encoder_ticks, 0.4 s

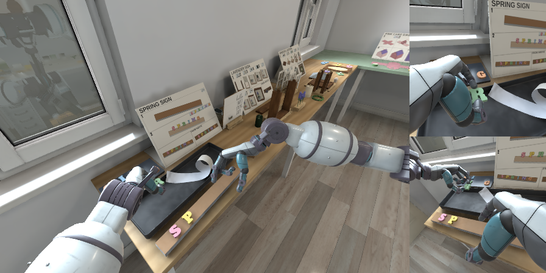R joints 39 45 -32 116 71 -59 33, 564 -80 100, -35 59 -73, 92 35 -15, 55, tips 21 6 153, 21 109 155, 8 55 93. L joints 57 47 -54 105 35 -44 75, 738 120 72, 9 -56 -82, -99 -15 -1, 18, tips 25 -31 134, 26 -82 136, 9 -56 79. Torso joints 485. Base. Camera 252 227 633, 66 -46 -60, -59 -81 -3
2493,2554,1686,3363,2853,1375,2429,55,21,6,153,21,109,155,8,55,93,2701,2585,1434,3245,2445,1544,2907,18,25,-31,134,26,-82,136,9,-56,79,485,0,0,2048

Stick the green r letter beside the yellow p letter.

2495,2554,1686,3363,2851,1373,2430,55,21,6,153,21,109,155,9,55,94,2589,2568,1457,3388,2251,1464,3035,2,25,-35,131,27,-75,132,9,-55,80,485,0,0,2048
